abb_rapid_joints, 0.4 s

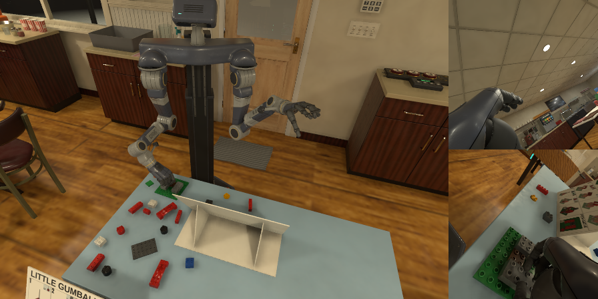R joints 11 -12 11 104 40 -89 -85, 313 -190 21, -1 1 -100, 44 90 0, 9, tips 18 30 105, 18 63 106, 7 45 63, -10 43 56, -22 42 51. L joints 24 7 17 130 43 -39 -31, 469 390 448, 89 24 -38, -36 -9 -93, 96, tips 15 12 123, 21 -106 124, 4 -106 125, -13 -107 122, -28 -104 102. Torso joints 589. Base. Camera 1244 -10 955, -78 10 -61, 10 99 3
T_ROB_R: MoveAbsJ [10.9,-12.5,11.1,103.6,39.5,-89.0,-85.5], vmax, fine, tool0;
T_ROB_R: g_MoveTo 8.6;
T_ROB_R: Set_thumb [17.8,30.4,105.2];
T_ROB_R: Set_index [17.9,63.4,106.3];
T_ROB_R: Set_middle [6.7,44.5,63.1];
T_ROB_R: Set_ring [-10.2,43.3,56.3];
T_ROB_R: Set_little [-21.9,42.1,51.2];
T_ROB_L: MoveAbsJ [24.0,6.8,17.3,130.2,43.1,-39.4,-31.0], vmax, fine, tool0;
T_ROB_L: g_MoveTo 96.0;
T_ROB_L: Set_thumb [15.0,12.0,123.1];
T_ROB_L: Set_index [21.1,-105.7,124.2];
T_ROB_L: Set_middle [4.0,-106.2,125.3];
T_ROB_L: Set_ring [-12.5,-106.9,121.6];
T_ROB_L: Set_little [-28.2,-104.4,102.2];
Set_torso [589.4];
Set_base [0.0,0.0,0.0];

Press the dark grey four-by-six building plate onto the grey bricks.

T_ROB_R: MoveAbsJ [10.9,-11.6,11.1,106.3,39.2,-91.1,-82.4], vmax, fine, tool0;
T_ROB_R: g_MoveTo 11.0;
T_ROB_R: Set_thumb [17.3,26.9,105.6];
T_ROB_R: Set_index [17.5,66.7,106.5];
T_ROB_R: Set_middle [6.6,43.4,66.8];
T_ROB_R: Set_ring [-10.2,42.3,58.3];
T_ROB_R: Set_little [-21.9,41.5,53.3];
T_ROB_L: MoveAbsJ [24.0,6.6,17.3,130.2,43.3,-39.3,-31.1], vmax, fine, tool0;
Set_base [-0.1,-0.1,0.0];
